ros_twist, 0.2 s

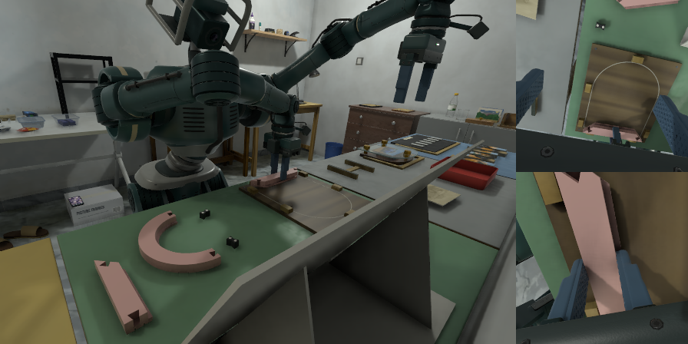R 247 158 38, 0 0 -100, 100 2 0, 29. L 531 265 299, 0 0 -100, 0 -100 0, 110. Base. Camera 770 -405 337, -69 63 -36, 65 75 6

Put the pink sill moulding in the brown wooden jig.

right_twist: {linear: {x: -0.004, y: 0.001, z: -0.023}, angular: {x: 0.00, y: 0.00, z: 0.00}}
right_gripper: {position: 0.018}
left_twist: {linear: {x: 0.000, y: 0.000, z: 0.000}, angular: {x: 0.00, y: 0.00, z: 0.00}}
left_gripper: {position: 0.110}
cmd_vel: {linear: {x: 0.000, y: 0.000}, angular: {z: 0.00}}
